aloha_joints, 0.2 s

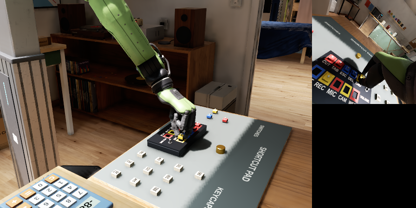R joints -51 56 86 -48 118, 116 -611 54, -9 -9 -99, 20 -98 7, 4, tips 15 33 124, 16 59 125, 7 45 64, -10 42 57. Torso joints 797. Base. Camera -452 -1083 445, 65 66 -37, 72 -70 0
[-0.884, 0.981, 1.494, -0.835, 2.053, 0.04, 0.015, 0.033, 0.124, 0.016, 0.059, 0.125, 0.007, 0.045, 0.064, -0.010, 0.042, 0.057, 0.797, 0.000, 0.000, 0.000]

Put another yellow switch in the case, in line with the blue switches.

[-0.865, 0.964, 1.475, -0.827, 2.026, 0.00, 0.016, 0.039, 0.123, 0.017, 0.053, 0.123, 0.007, 0.045, 0.064, -0.010, 0.041, 0.058, 0.797, 0.000, 0.000, 0.000]
